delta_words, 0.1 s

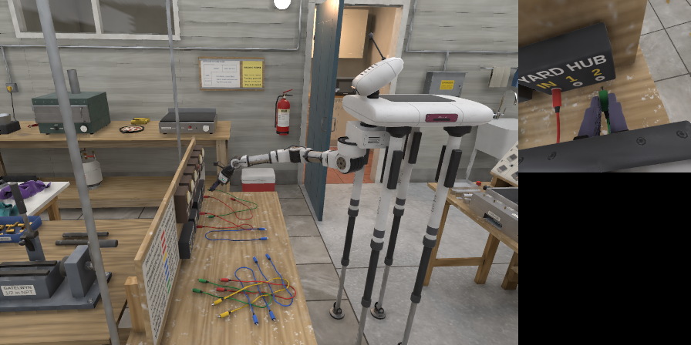R -273 815 1748, -66 75 -5, -4 2 100, 13. Base. Camera 889, 0 37 93, 100 -1 0

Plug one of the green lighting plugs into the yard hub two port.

R left 1 down 1 away 1 tipaway 0 close 12 B500500500
